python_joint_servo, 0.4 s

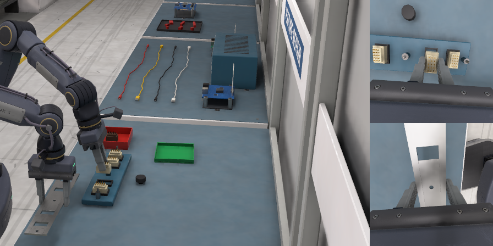R joints 23 -1 18 114 -21 66 -74, 342 -298 90, 1 0 -100, -98 22 0, 53. L joints -44 40 -2 84 -25 58 41, 469 -86 85, 25 -6 -97, -22 -98 0, 23. Torso joints 417. Camera 470 -1727 886, 13 92 -38, 99 -13 3
right.servo_j([0.401, -0.023, 0.313, 1.992, -0.372, 1.160, -1.295])
right.gripper.move(0.053)
left.servo_j([-0.761, 0.707, -0.030, 1.474, -0.438, 1.006, 0.715])
left.gripper.move(0.023)
torso.move(0.417)

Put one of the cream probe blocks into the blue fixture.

right.servo_j([0.401, -0.024, 0.314, 1.991, -0.371, 1.162, -1.295])
right.gripper.move(0.044)
left.servo_j([-0.758, 0.718, -0.037, 1.491, -0.443, 0.979, 0.729])
left.gripper.move(0.000)
